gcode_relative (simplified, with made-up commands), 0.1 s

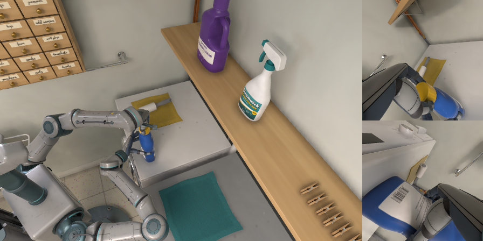R 530 -78 112, 85 -50 -15, 51 86 -1, 93, tips 16 -17 120, 22 93 122, 4 93 124, -12 97 120, -32 123 77. L 530 -88 262, 0 -1 -100, -82 -58 0, 42, tips 16 -15 122, 21 -71 123, 4 -72 124, -13 -62 119, -28 -64 108. Camera 200 -546 1056, 47 37 -80, 66 -75 5

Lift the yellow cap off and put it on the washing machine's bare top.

T1 G91 G1 X0.0 Y0.0 Z0.0 A0.0 B0.0 C0.0 S80.4
T2 G91 G1 X-0.3 Y0.0 Z4.8 A0.0 B0.0 C-0.5 S27.0
T2 M100 (thumb) 0.0 1.5 1.0
T2 M100 (index) 0.0 -1.1 0.5
T2 M100 (ring) 0.1 -0.9 0.4
